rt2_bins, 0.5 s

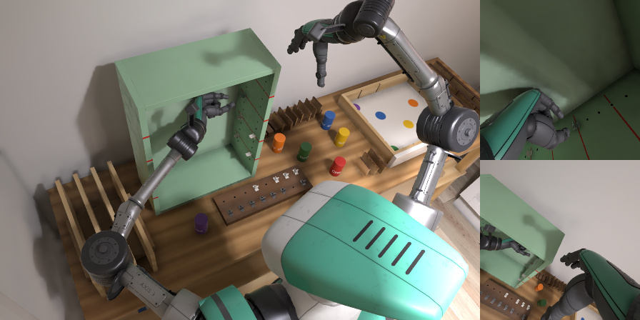R 468 -169 557, 0 0 -100, 100 0 0, 96, tips 15 -12 123, 21 106 124, 4 106 125, -13 107 122, -28 104 102. L 643 -80 304, 4 -99 -15, -100 -5 7, 10, tips 15 -30 125, 15 -65 126, 6 -43 74, -10 -40 66, -21 -39 60. Base. Camera -32 327 1126, 47 -34 -81, -46 -88 10

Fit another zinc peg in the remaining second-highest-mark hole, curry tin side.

0 128 128 128 128 128 128 0 128 128 128 128 128 128 128 128 128 128 128 128 128 128 128 107 126 114 87 186 115 230 128 128 128 128 129 128 128 128 128 128 128 128 128 128 128 128 128 128
